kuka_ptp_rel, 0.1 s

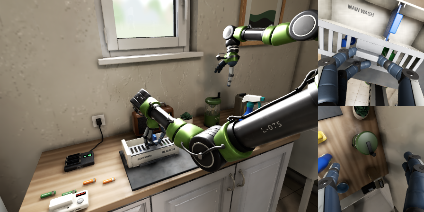R joints -8 91 5 11 -112 16, 817 -105 332, 38 5 -92, 92 -15 37, 126, tips 0 -75 146, 12 74 147, -12 74 147. L joints 20 39 67 39 -104 94, 678 373 91, 3 6 -100, 25 -97 -5, 23, tips 0 19 143, 12 -35 148, -12 -7 141. Torso joints 644. Camera 5 574 533, 89 -30 -35, -33 -94 -5

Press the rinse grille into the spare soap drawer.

L: GRIP(7.7)
